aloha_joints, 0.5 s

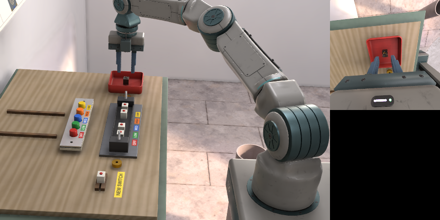R joints 73 72 56 42 -53 83 -127, 456 -583 952, 0 0 -100, -100 2 0, 34. Torso joints 545. Base. Camera 378 915 1661, -3 -87 -50, -100 1 5
[1.266, 1.253, 0.985, 0.731, -0.921, 1.452, -2.220, 0.31, 0.545, 0.000, 0.000, 0.000]

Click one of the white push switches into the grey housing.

[1.410, 1.050, 1.080, 1.292, -0.912, 1.310, -1.893, 0.34, 0.545, 0.000, 0.000, 0.000]
